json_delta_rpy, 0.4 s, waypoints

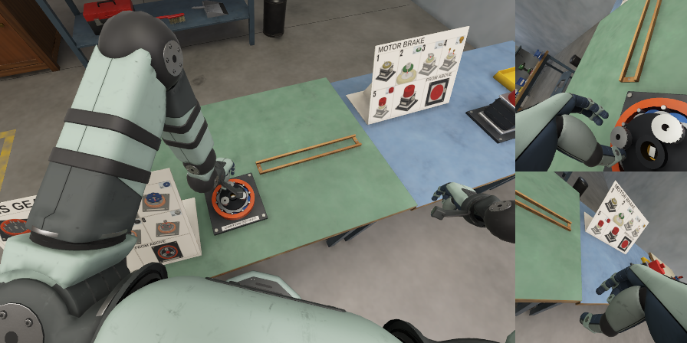R 420 -382 172, 1 0 -100, 98 -18 1, 20, tips 12 16 104, 13 62 105, 5 36 62, -8 34 55. L 434 176 75, -1 0 -100, -100 0 1, 44, tips 12 -9 105, 20 -65 106, 5 -65 105, -8 -33 55. Base. Head 12 60. Camera 118 12 718, 49 10 -87, 21 -98 0

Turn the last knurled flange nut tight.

{"right": {"position": {"x": 0.4, "y": 0.2, "z": -0.1}, "rotation": {"roll": -0.1, "pitch": 0.1, "yaw": 0.0}, "grip": 0.26, "thumb": {"thumb_x": 0.1, "thumb_y": -0.1, "thumb_z": 0.0}, "index": {"index_x": 0.0, "index_y": -0.8, "index_z": 0.0}, "middle": {"middle_x": 0.0, "middle_y": -0.1, "middle_z": 0.0}, "ring": {"ring_x": 0.0, "ring_y": 0.1, "ring_z": -0.2}}, "left": {"position": {"x": 20.5, "y": -10.0, "z": 0.0}, "rotation": {"roll": -0.1, "pitch": -0.3, "yaw": 0.0}, "grip": 0.45, "thumb": {"thumb_x": 2.2, "thumb_y": -8.3, "thumb_z": -0.2}, "index": {"index_x": -0.1, "index_y": -0.6, "index_z": -0.1}, "middle": {"middle_x": 0.0, "middle_y": -0.1, "middle_z": 0.0}, "ring": {"ring_x": 0.0, "ring_y": -0.1, "ring_z": -0.8}}, "base": {"forward": 0.0, "left": -0.1, "turn_left": 0.0}, "head": {"pan": -0.1, "tilt": 0.0}}
